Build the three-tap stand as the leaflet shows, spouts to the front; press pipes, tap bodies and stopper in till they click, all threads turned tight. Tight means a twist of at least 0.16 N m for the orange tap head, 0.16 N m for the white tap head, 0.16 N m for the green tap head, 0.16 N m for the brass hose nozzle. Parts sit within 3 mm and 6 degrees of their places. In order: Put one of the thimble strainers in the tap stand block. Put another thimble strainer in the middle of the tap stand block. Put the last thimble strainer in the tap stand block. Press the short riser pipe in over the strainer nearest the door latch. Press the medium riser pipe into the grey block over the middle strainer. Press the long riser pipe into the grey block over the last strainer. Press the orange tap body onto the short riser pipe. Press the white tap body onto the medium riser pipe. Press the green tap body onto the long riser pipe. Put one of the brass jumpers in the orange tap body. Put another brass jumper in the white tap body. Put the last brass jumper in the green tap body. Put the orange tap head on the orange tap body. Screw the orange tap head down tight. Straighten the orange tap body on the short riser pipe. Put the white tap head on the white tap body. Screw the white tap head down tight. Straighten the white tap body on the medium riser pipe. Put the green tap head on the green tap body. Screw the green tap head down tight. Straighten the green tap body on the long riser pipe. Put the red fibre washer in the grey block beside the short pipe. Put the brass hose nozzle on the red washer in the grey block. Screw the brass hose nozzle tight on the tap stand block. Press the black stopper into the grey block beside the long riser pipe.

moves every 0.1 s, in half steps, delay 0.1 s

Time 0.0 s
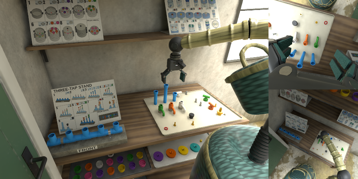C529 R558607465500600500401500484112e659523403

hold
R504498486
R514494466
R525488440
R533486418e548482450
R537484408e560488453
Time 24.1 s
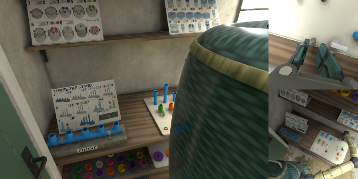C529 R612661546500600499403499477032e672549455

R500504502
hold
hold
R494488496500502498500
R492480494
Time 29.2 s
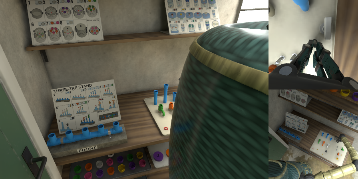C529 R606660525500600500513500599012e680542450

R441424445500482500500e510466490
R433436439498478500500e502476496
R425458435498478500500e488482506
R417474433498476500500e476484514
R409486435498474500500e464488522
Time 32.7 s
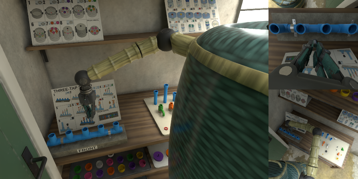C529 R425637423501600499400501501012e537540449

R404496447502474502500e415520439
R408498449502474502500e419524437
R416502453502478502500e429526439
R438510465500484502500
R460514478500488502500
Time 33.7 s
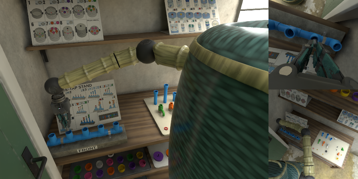C529 R400638409500600500403500477012e514548431

hold
hold
hold
R500500502
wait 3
R500510496502500500500
R500522494
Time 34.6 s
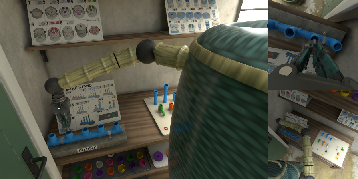C529 R400639409500600500403500477012e514548430

R500524496502500502500
R500522500
R500520500
R500520500
R500520500e500520500
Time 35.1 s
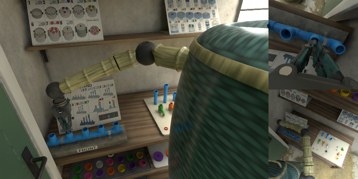C529 R400645408499600501403499477012e514550430

R500518498
hold
R500502500
hold
hold
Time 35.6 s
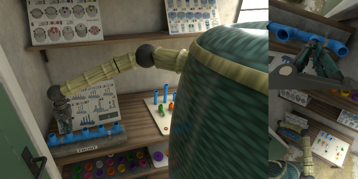C529 R400648408499600501403499477012e513553430

R500500500500500500518
hold
hold
hold
hold
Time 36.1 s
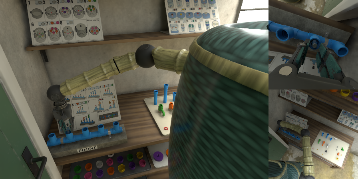C529 R400648408499600501403499477030e513553429

hold
R502488498
R504474500
R522470510
R544478522e538476538
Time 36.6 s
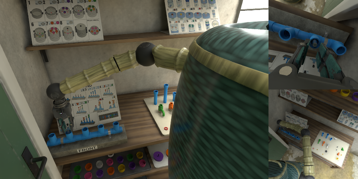C529 R402644409499600501403499477030e515549432

R570488535e559480557
R588498543500500498503e575484565
R598502547e581480565
R600506545e583480561
R600506545498500500500e583482557
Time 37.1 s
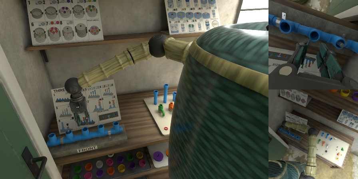C529 R422643419499600502403499477033e530545445

R598508547e586488553
R600508547e590486549
R600508547e588484543
R598506545e588490539
R598506545e588492535
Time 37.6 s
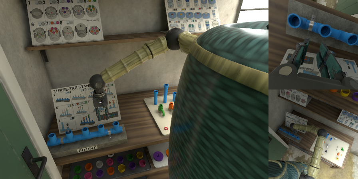C529 R449645431498600501403499477033e555540459

R600506547e590488531
R600506547e590490527
R598506547e590492523
R598508545e590494519
R598508545e592492515
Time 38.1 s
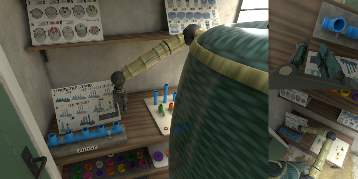C529 R479647445499600501403499477033e585537468

R598508545e596496513
R598506547500500498500e598496509
R598506547e596498505
R598508545e596498501
R598506545e594492495
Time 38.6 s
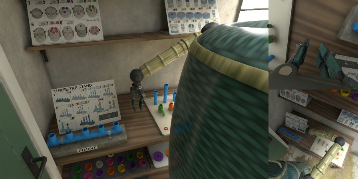C529 R503649457499600501403499477033e607536471

R598506545e594494491
R598506545e594500489
R596506545e590502487
R598510545e588504483
R598508545e586504479
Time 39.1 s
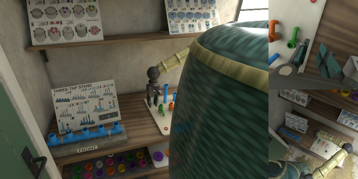C529 R530651469499600501403499477033e634535468

R598504545e586502475
R598506545e582504473
R598506545e578506471
R598506545e580504467
R596506545e574506467
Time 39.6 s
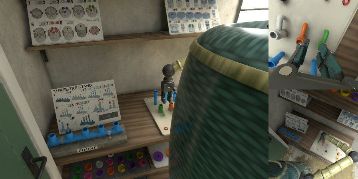C529 R557653482499600500403499477033e658536461

R596506545e572508465
R598506545e566510465
R598508545e564510463
R598506545e556508465
R596508543e554512465
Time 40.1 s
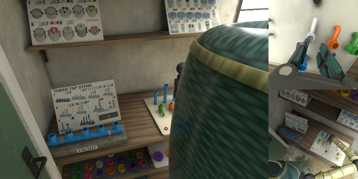C529 R583655495499600500403499477033e678539451

R596508545500500498500e548510466
R598510545e542508468
R596510545e538512470
R592512543e532512474
R584518537e526512478
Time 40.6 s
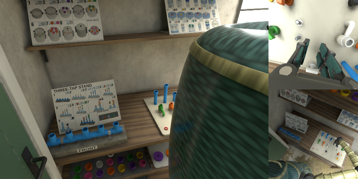C529 R610657508500600500403500477033e691541442

R560520529e514510488
R538520516e506510496
R516512506
hold
R498500498500500500500
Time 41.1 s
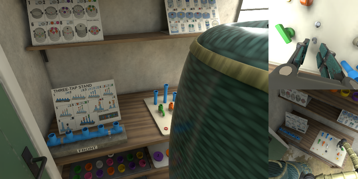C529 R622662513500600500403500477033e695544439

hold
hold
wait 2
R496498498
R496498498
hold
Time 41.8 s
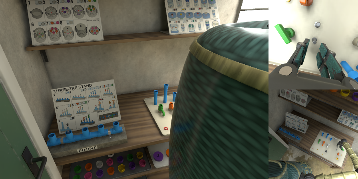C529 R622662513500600500403500477033e695544439

hold
R498514500
R500528500
R500532500
R500526500
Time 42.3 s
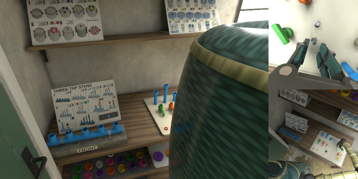C529 R622666513500600500403500477033e693545440

R500516500
hold
hold
R498496498500500500467
R498498498
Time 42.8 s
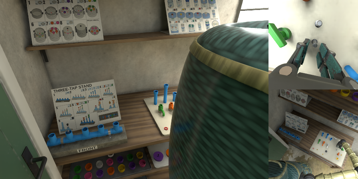C529 R622669513500600500403500477033e693546441

hold
hold
hold
hold
R488480494
R474460488e506488494
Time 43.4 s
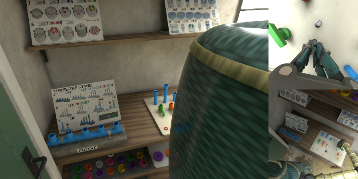C529 R622669513500600500403500477012e693546441

R450446476e502486498
R430444463e494482504
R416448459e484478512
R412456457e476480518
R408460455e468480524
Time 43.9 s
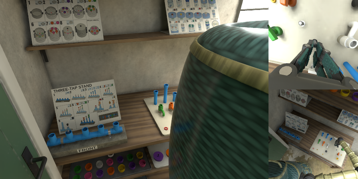C529 R605655505500600500403500477012e690540442

R408466453e462482528
R404472453e454480532
R404480453e446486535
R404486453e444488535
R404490453e436486537
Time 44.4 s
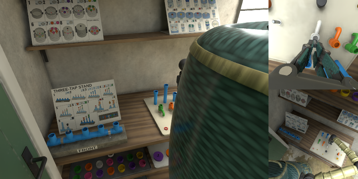C529 R582648494500600500403500477012e680536449

R402492453e432490537
R402490453e432492535
R402490451500500500500e426492535
R404492451e422492533
R404492451e418494531
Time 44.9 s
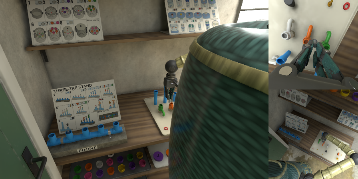C529 R556646481500600500403500477012e661533459

R404492453e414496529
R402490453e416490525
R402492453e410494523
R404492451e410498519
R404490451e408496515
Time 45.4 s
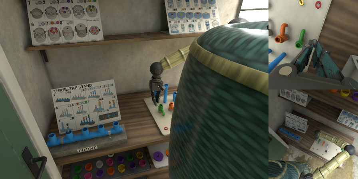C529 R527643466501600500403501477012e632531468

R404492451e408502513
R404490453e406500509
R404492453e404500505
R404492453e404502501
R404492451e402502497
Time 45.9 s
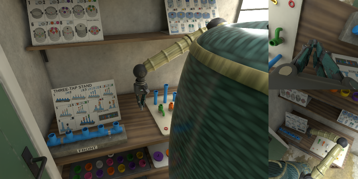C529 R504641454501600500403501477012e611531470

R404492453e402504493
R404492453e404504489
R404492451e408508487
R404492451e408508483
R404490453e404506477
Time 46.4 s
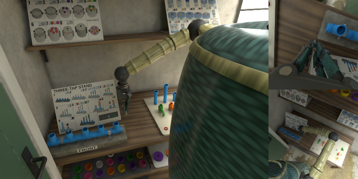C529 R477639441501600500403501477012e584532468

R404492453e410508475
R404492451e410508471
R404492451e410510467
R404492451e410512463
R404492453e410514459
